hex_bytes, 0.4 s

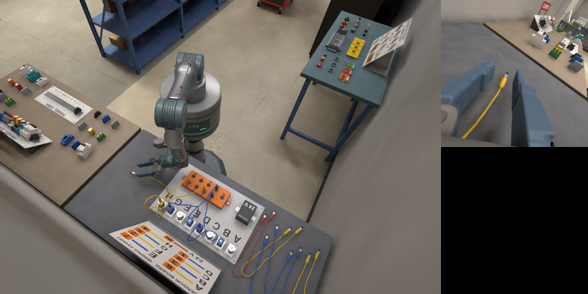R -362 1183 640, -91 42 4, 2 -5 100, 38. Base. Camera 1254, 4 84 55, 100 -5 0

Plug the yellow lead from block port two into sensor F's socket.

7F27FC80F7FB8027F1940800800800
